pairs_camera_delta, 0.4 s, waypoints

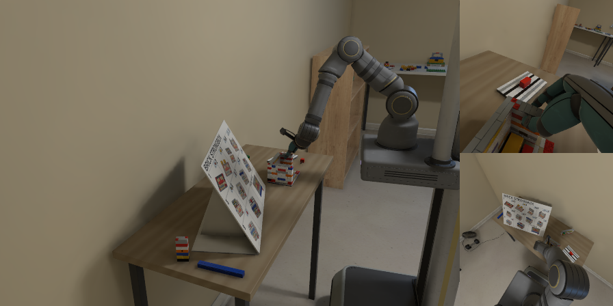R 231 11 1545, -44 70 55, 44 -37 82, 4, tips 13 27 104, 14 51 105, 6 38 52. Base. Camera 654, -3 -93 -37

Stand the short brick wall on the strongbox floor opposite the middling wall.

position x=-1 y=+0 z=+0 rotation rx=+0.1 ry=+0.4 rz=+0.2 grip=+5 thumb thumb_x=+0 thumb_y=-4 thumb_z=+0 index index_x=+0 index_y=+4 index_z=+0 middle middle_x=+0 middle_y=+0 middle_z=+0 | base forward=+0 left=+0 turn_left=+0.0
